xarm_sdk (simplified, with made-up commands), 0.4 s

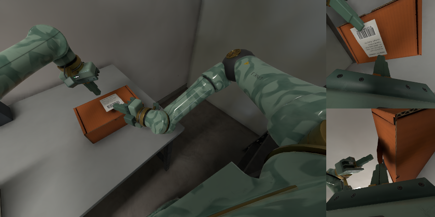R 545 -37 110, 82 55 -14, -16 -2 -99, 0. L 636 11 140, 2 -21 -98, 38 91 -19, 0. Base. Camera 170 -38 501, 55 -31 -77, -49 -87 0
right.set_servo_cartesian([545.1, -37.4, 110.5, -98.3, 4.3, -57.1])
right.set_gripper_position(0)
left.set_servo_cartesian([636.4, 10.7, 140.4, -169.1, 5.4, 158.5])
left.set_gripper_position(0)
base.move(0.0, 0.0, 0.0)

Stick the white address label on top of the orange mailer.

right.set_servo_cartesian([545.8, -37.1, 95.8, -102.5, 6.2, -57.5])
left.set_servo_cartesian([638.2, -25.7, 104.0, -169.1, 5.7, 158.6])
base.move(-0.2, 0.1, 0.0)
